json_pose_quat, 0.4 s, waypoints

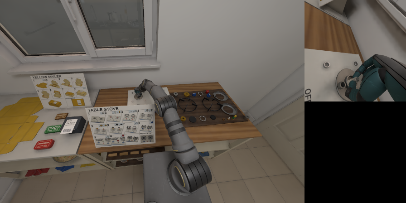R 667 213 106, 2 2 -100, 77 63 3, 1, tips 15 28 90, 16 46 91, 6 37 53. Base. Head -6 49. Camera 18 152 753, 66 -7 -75, -10 -100 0
{"arm": {"position": [0.667, 0.213, 0.106], "rotation": [0.007, 0.427, 0.904, 0.014], "gripper": 0.001, "thumb": [0.015, 0.028, 0.090], "index": [0.016, 0.046, 0.091], "middle": [0.006, 0.037, 0.053]}, "base": [0.000, 0.000, 0.000], "head": [-0.099, 0.851]}

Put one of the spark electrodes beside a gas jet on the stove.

{"arm": {"position": [0.669, 0.215, 0.095], "rotation": [0.009, 0.426, 0.905, 0.018], "thumb": [0.015, 0.031, 0.088], "index": [0.017, 0.041, 0.089]}}
